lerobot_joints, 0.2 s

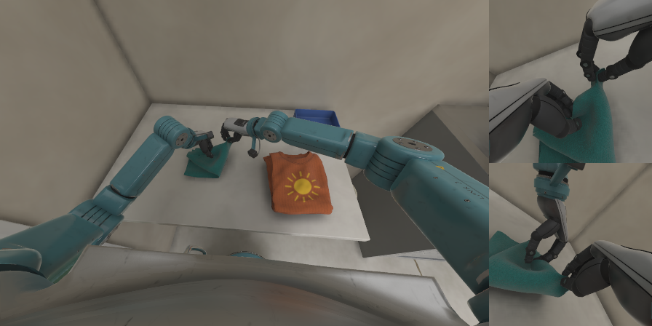R joints 70 14 -88 75 60 -21 9, 542 102 932, 18 33 -93, 47 80 37, 0, tips 17 41 123, 22 56 125, 4 53 123. L joints 28 26 -29 105 24 -82 56, 500 169 891, -9 -33 -94, -95 -25 18, 12, tips 16 -34 123, 21 -60 124, 4 -62 125. Torso joints 358. Base. Head 5 56. Camera 122 6 1401, 56 4 -83, 8 -100 0
{"right_j1.pos": 70.3, "right_j2.pos": 13.7, "right_j3.pos": -88.1, "right_j4.pos": 75.4, "right_j5.pos": 60.4, "right_j6.pos": -21.5, "right_j7.pos": 8.6, "right_grip.pos": 0, "right_thumb_x.pos": 16.7, "right_thumb_y.pos": 41.3, "right_thumb_z.pos": 122.9, "right_index_x.pos": 21.7, "right_index_y.pos": 56.4, "right_index_z.pos": 125.4, "right_middle_x.pos": 4.0, "right_middle_y.pos": 53.0, "right_middle_z.pos": 123.4, "left_j1.pos": 28.2, "left_j2.pos": 26.1, "left_j3.pos": -29.2, "left_j4.pos": 105.0, "left_j5.pos": 24.0, "left_j6.pos": -82.0, "left_j7.pos": 55.7, "left_grip.pos": 13, "left_thumb_x.pos": 15.5, "left_thumb_y.pos": -33.9, "left_thumb_z.pos": 123.1, "left_index_x.pos": 21.2, "left_index_y.pos": -60.0, "left_index_z.pos": 124.3, "left_middle_x.pos": 4.1, "left_middle_y.pos": -61.9, "left_middle_z.pos": 124.6, "t1.pos": 357.7, "forward.pos": 0.0, "left.pos": 0.0, "turn_left.pos": 0.0, "pan.pos": 4.6, "tilt.pos": 56.1}

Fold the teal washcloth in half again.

{"right_j1.pos": 70.3, "right_j2.pos": 13.7, "right_j3.pos": -88.1, "right_j4.pos": 75.4, "right_j5.pos": 60.3, "right_j6.pos": -21.5, "right_j7.pos": 8.6, "right_grip.pos": 0, "right_thumb_x.pos": 18.5, "right_thumb_y.pos": 62.7, "right_thumb_z.pos": 112.9, "right_index_x.pos": 20.3, "right_index_y.pos": 40.5, "right_index_z.pos": 118.7, "right_middle_x.pos": 4.4, "right_middle_y.pos": 48.2, "right_middle_z.pos": 120.8, "left_j1.pos": 28.4, "left_j2.pos": 26.0, "left_j3.pos": -29.2, "left_j4.pos": 104.6, "left_j5.pos": 24.1, "left_j6.pos": -81.8, "left_j7.pos": 55.5, "left_grip.pos": 8, "left_thumb_x.pos": 15.5, "left_thumb_y.pos": -34.5, "left_thumb_z.pos": 122.8, "left_index_x.pos": 21.2, "left_index_y.pos": -59.7, "left_index_z.pos": 124.1, "left_middle_x.pos": 4.1, "left_middle_y.pos": -60.5, "left_middle_z.pos": 125.2, "t1.pos": 357.7, "forward.pos": 0.0, "left.pos": 0.0, "turn_left.pos": 0.0, "pan.pos": 4.5, "tilt.pos": 56.1}
